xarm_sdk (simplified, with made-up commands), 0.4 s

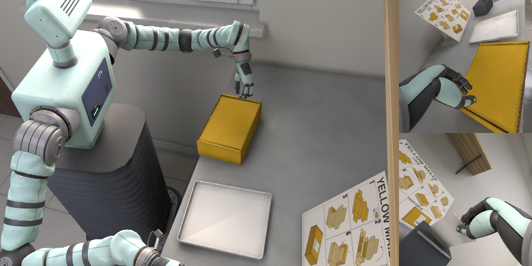R 494 -484 145, 78 -30 -56, 52 -20 83, 0, tips 13 34 104, 17 43 104, 3 42 105. L 522 172 137, -24 -4 -97, -67 73 14, 12, tips 12 -27 105, 18 -52 106, 3 -52 105. Base. Camera 615 -694 952, -19 63 -76, 98 18 -9
right.set_servo_cartesian([494.4, -483.5, 145.2, 123.8, 0.1, 69.1])
right.set_gripper_position(0)
right.move_thumb(13.4, 34.4, 103.6)
right.move_index(17.3, 43.4, 104.0)
right.move_middle(3.4, 42.3, 104.6)
left.set_servo_cartesian([522.2, 171.9, 136.9, 171.9, -11.7, -136.0])
left.set_gripper_position(128)
left.move_thumb(12.5, -27.1, 104.5)
left.move_index(18.2, -52.2, 105.6)
left.move_middle(3.5, -51.5, 104.9)
base.move(0.0, 0.0, 0.0)

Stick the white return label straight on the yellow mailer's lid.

right.set_servo_cartesian([488.6, -438.0, 200.8, 135.7, -0.5, 73.6])
right.move_thumb(14.3, 44.1, 99.9)
right.move_index(17.3, 37.6, 102.2)
right.move_middle(3.8, 38.6, 102.8)
left.set_servo_cartesian([523.5, 171.4, 136.0, 171.8, -11.7, -136.0])
left.set_gripper_position(134)
left.move_thumb(12.6, -27.0, 104.5)
left.move_index(18.2, -52.1, 105.6)
base.move(0.1, 0.0, 0.0)
